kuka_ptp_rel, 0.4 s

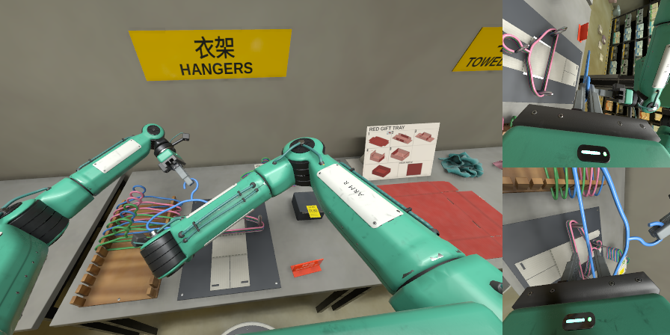R joints 82 -8 -107 108 43 -99 29, 443 149 207, 65 -1 -76, 76 1 65, 30. L joints 66 34 -65 70 126 -105 -32, 588 163 276, -62 -58 -53, -64 -1 76, 6. Torso joints 755. Base. Camera 139 -6 743, 73 -8 -68, -11 -99 0

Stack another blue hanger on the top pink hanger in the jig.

R: PTP_REL {A1 -0.75, A2 0.11, A3 -0.73, A4 -3.62, A5 -1.31, A6 3.15, A7 -1.81}
L: PTP_REL {A1 0.04, A2 -0.10, A3 0.00, A4 -0.16, A5 -0.02, A6 -0.04, A7 -0.04}
L: GRIP(0.0)
